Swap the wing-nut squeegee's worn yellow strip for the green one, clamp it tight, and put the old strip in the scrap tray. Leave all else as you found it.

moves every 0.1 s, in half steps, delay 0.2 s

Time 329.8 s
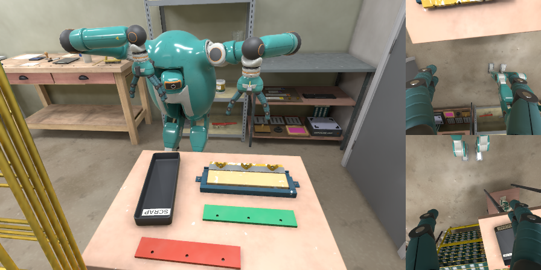C532 R439586469500600501597500475126t500425646i512574647m488574647e367532489 L540595440500600499403500525126t500575645i512426647m488426647e588543497

hold
B501501500
B502504501
B504507502
B506511503
B508514504
B510518505
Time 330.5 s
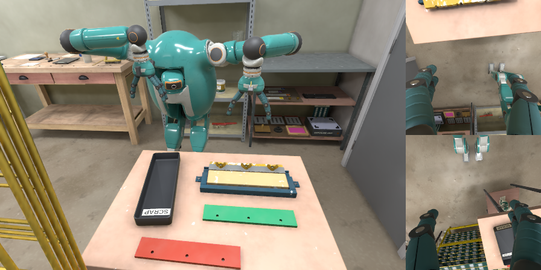C532 R440586468500600500597500475126t500425646i512574647m488574647e369532487 L541594439500600499403500524126t500575645i512426647m488426647e590543496

B512521506
B514524506
B515526507
B516529508
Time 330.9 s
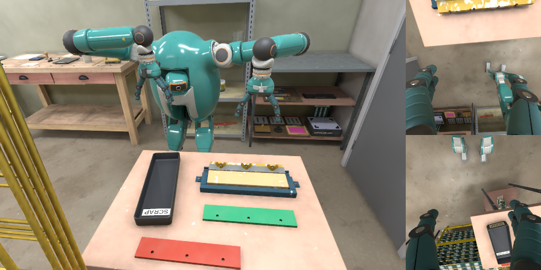C532 R448586462500600500597500477126t500425646i512574647m488574647e376532480 L549595434500600499403500523126t500575645i512426647m488426647e597543492

B517531509
B519533509
B520535509
B520537510
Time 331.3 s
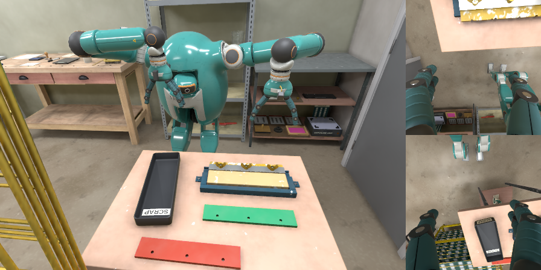C532 R463586450500600500598500480126t500425646i512574647m488574647e392532464 L565595425500600499402500520126t500575645i512426647m488426647e613543483

B520537510
B521538510
B522538510
B521538510
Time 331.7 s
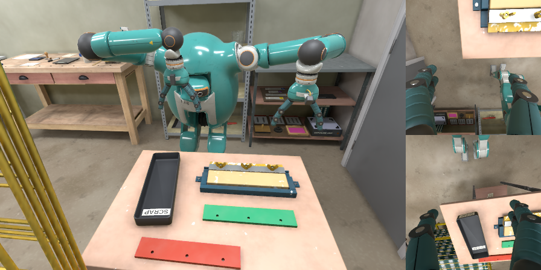C532 R477586439500600501598500482126t500425646i512574647m488574647e405532453 L580595417500600499402500517126t500575645i512426647m488426647e625543477

B521538510
B521537510
B520536510
B519534510
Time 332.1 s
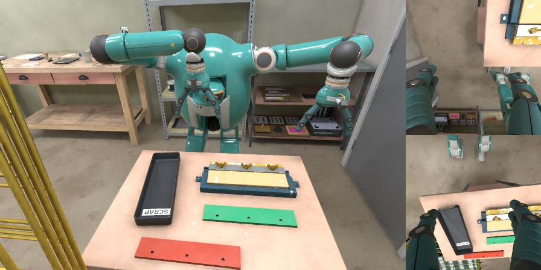C532 R495586426500600501599500485126t500425646i512574647m488574647e422532438 L599595407500600499401500514126t500575645i512426647m488426647e641543469

B518533509
B517531508
B516529508
B515526507
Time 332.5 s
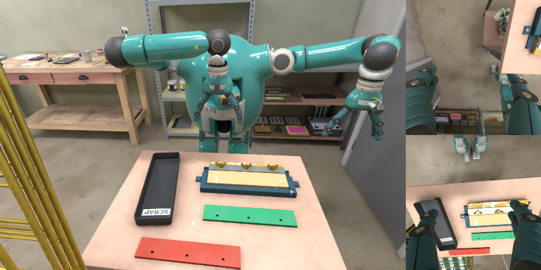C532 R512586415500600501599500488126t500425646i512574647m488574647e439532425 L616595399500600499401500511126t500575645i512426647m488426647e657543462

B513523506
B512520506
B510517505
B508513504
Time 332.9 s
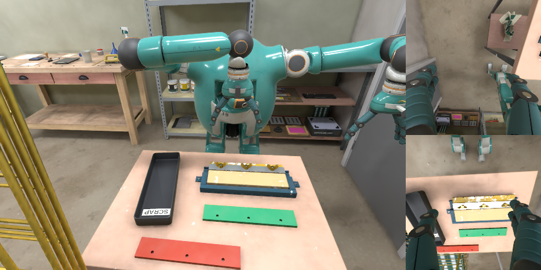C532 R525586406500600501600501490126t500425646i512574647m488574647e452532415 L630595393500600499400500509126t500575645i512426647m488426647e669543457

B506510502
B504507502
hold
hold
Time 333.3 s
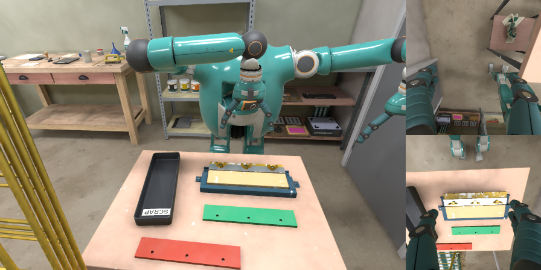C532 R532586402500600501600501492126t500425646i512574647m488574647e458532410 L637595390500600499400500508126t500575645i512426647m488426647e675543454

hold
hold
hold
R492506495501500497500t500501500i500499500m500499500 L490502499500504500500t500498500i500502500m500502500
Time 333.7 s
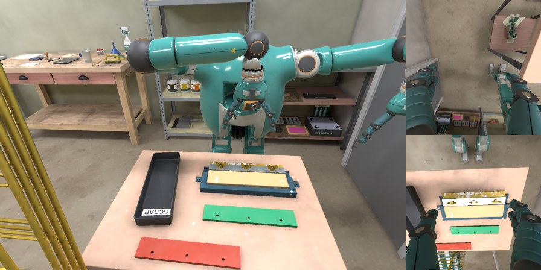C532 R533586402500600500600500492126t500425646i512574647m488574647e459532409 L638595390500600499400500508126t500575645i512426647m488426647e676543454

R480512491500500493500t500510500i500490500m500490500 L474504500500508500500t500490500i500510500m500510500
R462524482497500485500t500512500i500488500m500488500 L449506502500514500500t500488500i500512500m500512500
R444536472496502479500t500511500i500489500m500489500 L426508503500522500500t500489500i500511500m500511500
R429546465497502473500t500508499i500490499m500490499 L408510502500528500500t500492500i500511500m500511500e478546433
